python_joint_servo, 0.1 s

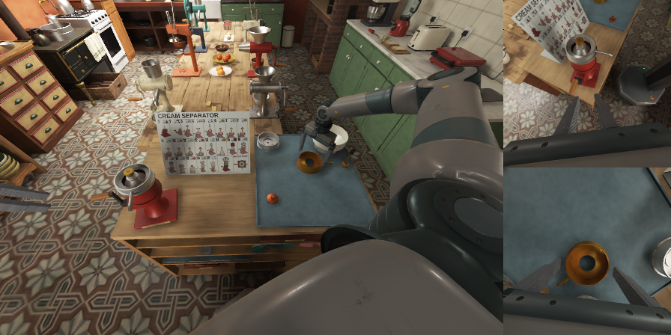R joints 86 72 -123 82 -85 54 89, 507 -630 914, 0 0 -100, 99 17 0, 128. L joints 101 56 -113 88 -55 61 114, 649 315 1132, 4 -50 -87, -100 -8 0, 36. Torso joints 882. Base. Head -32 50. Camera 121 -41 1602, 54 -33 -77, -53 -85 0
right.servo_j([1.508, 1.259, -2.138, 1.430, -1.491, 0.944, 1.551])
right.gripper.move(0.128)
left.servo_j([1.759, 0.977, -1.973, 1.528, -0.961, 1.068, 1.987])
left.gripper.move(0.036)
torso.move(0.882)
base.move(0.000, 0.000, 0.000)
head.move(-0.554, 0.881)

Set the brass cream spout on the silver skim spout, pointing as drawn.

right.servo_j([1.468, 1.237, -2.139, 1.397, -1.476, 0.907, 1.538])
head.move(-0.553, 0.880)
